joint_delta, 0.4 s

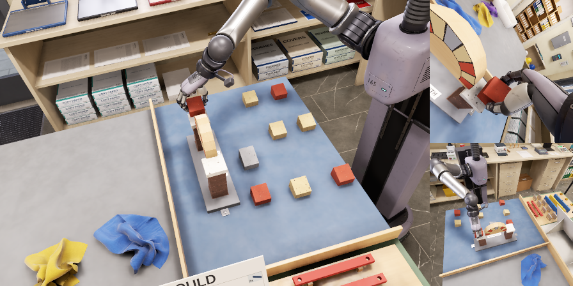R joints 137 37 30 85 -84 -48 52, 612 -261 184, -2 -9 -100, 97 -25 0, 43, tips 12 11 104, 20 66 105, 5 66 105, -8 36 46. Torso joints 750. Base. Camera 898 499 868, -27 -63 -73, -86 49 -10

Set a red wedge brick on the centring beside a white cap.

R487481493511485514543485t502523495i499489498m499489497r500500500 B500500500
